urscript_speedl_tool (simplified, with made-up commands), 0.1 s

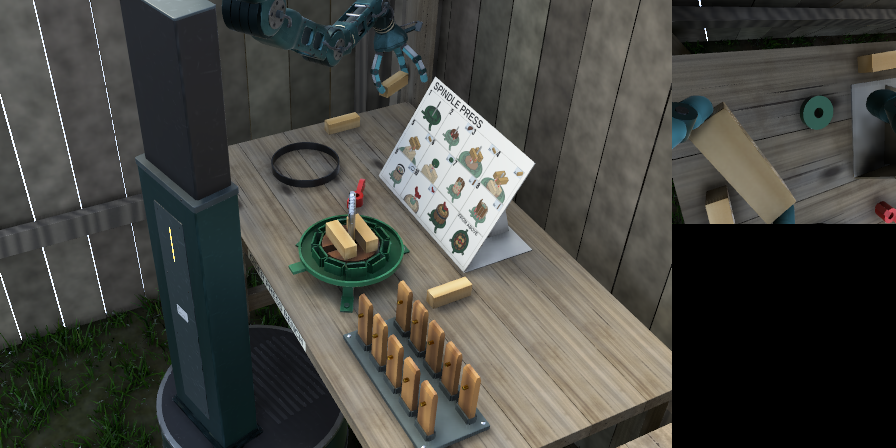R 190 1146 2062, 33 91 -25, -19 -20 -96, 119, tips 0 -66 152, 64 37 153, -55 32 154. Base. Camera 1302, 0 63 78, 100 -1 0

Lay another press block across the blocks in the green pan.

speedl(in_tool([0.004, 0.002, -0.010, 0.00, 0.00, 0.00]), a=5)
rq_move(74)
set_thumb([0.000, 0.000, 0.000])
set_index([0.000, 0.000, 0.000])
set_middle([0.000, 0.000, 0.000])
set_base([0.000, 0.000, 0.00])
